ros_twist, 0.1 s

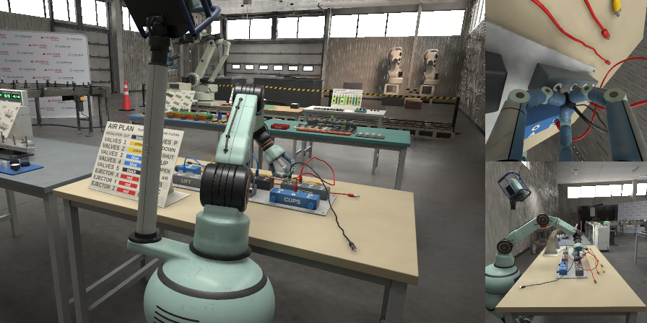R 573 7 78, 2 -66 -75, -4 -75 66, 10, tips 0 -10 130, 13 6 132, -13 6 132. Base. Camera -805 -393 510, 88 40 -25, 42 -91 3

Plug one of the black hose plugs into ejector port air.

twist: {linear: {x: 0.007, y: -0.002, z: -0.015}, angular: {x: 0.00, y: 0.00, z: 0.00}}
gripper: {position: 0.000}
thumb: {thumb_x: 0.000, thumb_y: 0.000, thumb_z: 0.000}
index: {index_x: 0.000, index_y: 0.000, index_z: 0.000}
middle: {middle_x: 0.000, middle_y: 0.000, middle_z: 0.000}
cmd_vel: {linear: {x: 0.000, y: 0.000}, angular: {z: 0.00}}
